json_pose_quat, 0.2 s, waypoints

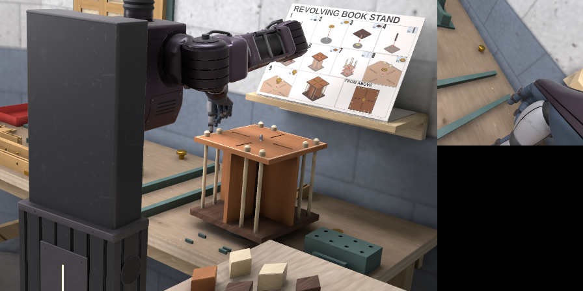R 521 87 237, 0 0 -100, 95 31 0, 43, tips 12 3 106, 17 78 107, 4 39 83, -8 34 55, -18 33 50. Base. Camera -1036 -877 696, 82 50 -27, 53 -84 6
{"arm": {"position": [0.521, 0.087, 0.237], "rotation": [0.001, -0.587, -0.810, 0.001], "gripper": 0.043, "thumb": [0.012, 0.003, 0.106], "index": [0.017, 0.078, 0.107], "middle": [0.004, 0.039, 0.083], "ring": [-0.008, 0.034, 0.055], "little": [-0.018, 0.033, 0.050]}, "base": [0.000, 0.000, 0.000]}

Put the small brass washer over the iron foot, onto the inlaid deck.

{"arm": {"rotation": [0.000, -0.587, -0.810, 0.000], "gripper": 0.061, "thumb": [0.013, -0.010, 0.103], "index": [0.013, 0.089, 0.104], "middle": [0.005, 0.036, 0.065], "ring": [-0.008, 0.034, 0.054]}}
